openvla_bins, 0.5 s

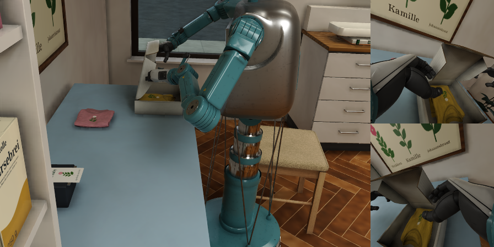R -127 -315 1835, 2 81 -58, -100 -2 -7, 38, tips 15 20 124, 21 74 126, 4 73 125. L -112 -198 1599, -8 3 100, 100 2 8, 39, tips 15 -21 124, 21 -75 126, 4 -73 125. Base. Camera 710, 5 -90 -44

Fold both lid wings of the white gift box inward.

131 131 129 128 128 128 100 128 128 128 128 128 127 128 128 128 132 131 130 128 128 128 101 128 128 128 128 128 128 128 128 128 128 128 128
